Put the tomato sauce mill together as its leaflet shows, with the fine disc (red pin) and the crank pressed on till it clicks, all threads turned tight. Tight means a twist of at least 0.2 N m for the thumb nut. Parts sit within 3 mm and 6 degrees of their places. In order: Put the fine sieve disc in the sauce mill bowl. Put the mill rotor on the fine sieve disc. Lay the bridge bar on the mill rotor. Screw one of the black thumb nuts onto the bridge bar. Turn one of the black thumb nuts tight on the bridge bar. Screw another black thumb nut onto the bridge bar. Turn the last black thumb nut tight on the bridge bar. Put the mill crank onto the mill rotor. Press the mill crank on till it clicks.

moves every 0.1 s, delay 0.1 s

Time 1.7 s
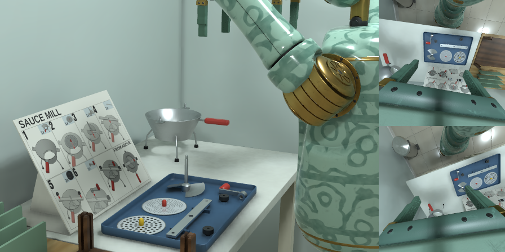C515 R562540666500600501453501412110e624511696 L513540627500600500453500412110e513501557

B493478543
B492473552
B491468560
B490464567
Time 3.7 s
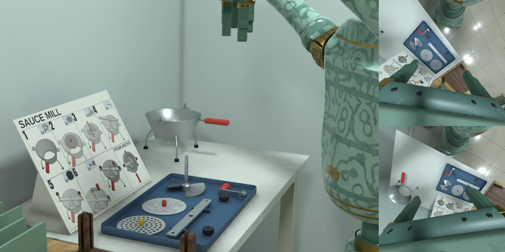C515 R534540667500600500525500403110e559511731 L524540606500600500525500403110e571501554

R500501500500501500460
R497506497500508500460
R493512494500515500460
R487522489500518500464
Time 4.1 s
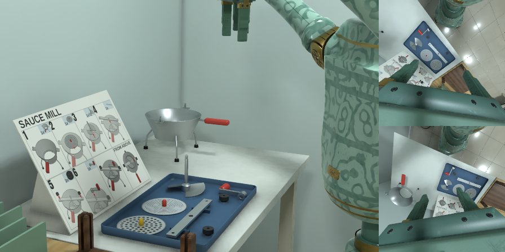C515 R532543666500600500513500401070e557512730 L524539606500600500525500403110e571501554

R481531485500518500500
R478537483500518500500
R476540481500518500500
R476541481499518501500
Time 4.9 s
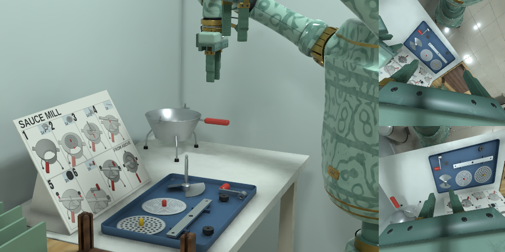C515 R511579649501600501455501411034e537525718 L524540606500600500525500403110e571501554

R475541481499518501500
R475541482499518501500
R476542481499518501500
R476543481500518501500
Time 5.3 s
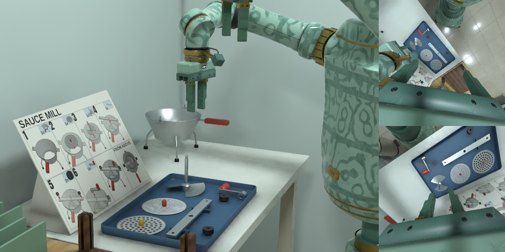C515 R500598640501600500432501426034e529534708 L524539606500600500525500403110e571501554

R476543482500519501500
R476542483500518501500
R477543483500518501500
R478544483499518502500
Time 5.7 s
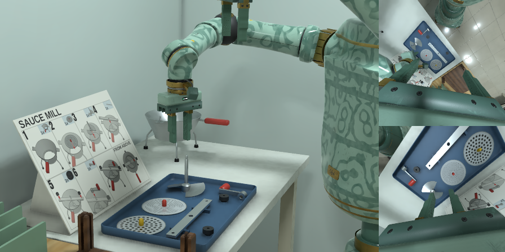C515 R490617632501600500414501448034e523546697 L524540606500600500525500403110e571501554

R480545484499518502500
R483541488500518501500
R487536491500518501500
R492527495500516501500
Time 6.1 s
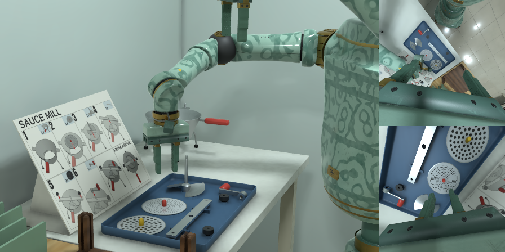C515 R483634627501600500404501473034e521558686 L524540606500600500525500403110e571501554

R497520498500514501500
R499512500
R500507500500502501500
R500504500
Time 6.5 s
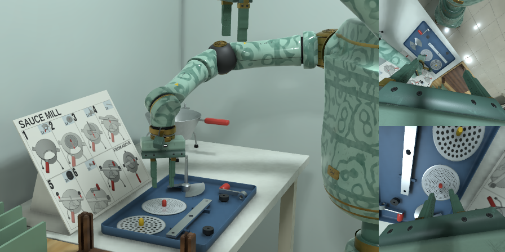C515 R483639626500600500401500483034e521562684 L524539606500600500525500403110e571501554

R500502500
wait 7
R501499500
hold
hold
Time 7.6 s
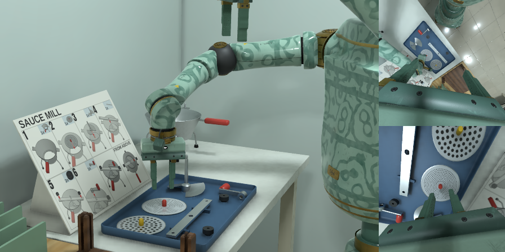C515 R483639626500600500401500483034e521562684 L524540606500600500525500403110e571501554

R502508498499500500500
R504516497
R503520498
R502520499
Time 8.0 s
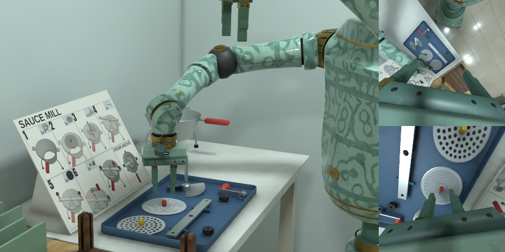C515 R484647625500600499401500483034e522566683 L524540606500600500525500403110e571501554

R501515499
R501509500
R500505500
hold
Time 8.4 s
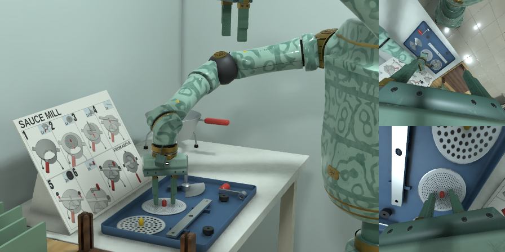C515 R484650625500600499401500483034e522569682 L524540606500600500525500403110e571501554

hold
R501500500500500501466
hold
hold
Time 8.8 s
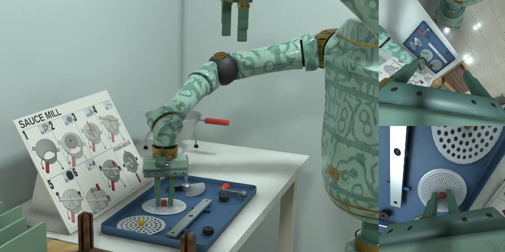C515 R484651625500600499401499483011e522569682 L524540606500600500525500403110e571501554

hold
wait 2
R500492500
R500482501
R500470503
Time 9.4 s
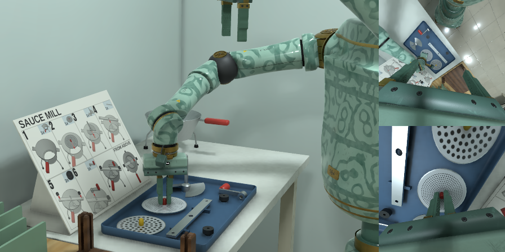C515 R484646625499600499401499483011e522567683 L524540606500600500525500403110e571501554

R499461507
R497459517
R495460528
R494464537
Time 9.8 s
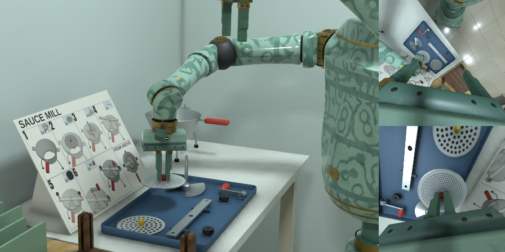C515 R482630632499600499402499483011e522556692 L524540606500600500525500403110e571501554

R494469543
R494475546
R494478547
R495481549
